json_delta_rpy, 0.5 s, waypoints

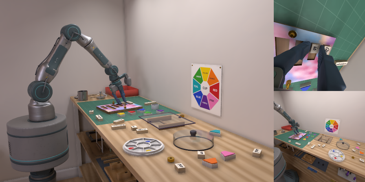R 613 52 40, 36 2 -93, 93 4 36, 28. Base. Camera -162 -1612 414, 46 87 -16, 88 -47 -3

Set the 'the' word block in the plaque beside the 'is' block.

{"arm": {"position": {"x": -10.0, "y": -6.0, "z": 30.0}, "rotation": {"roll": 0.6, "pitch": 0.1, "yaw": -3.6}, "grip": 0.35}, "base": {"forward": 0.1, "left": 0.3, "turn_left": 0.0}}
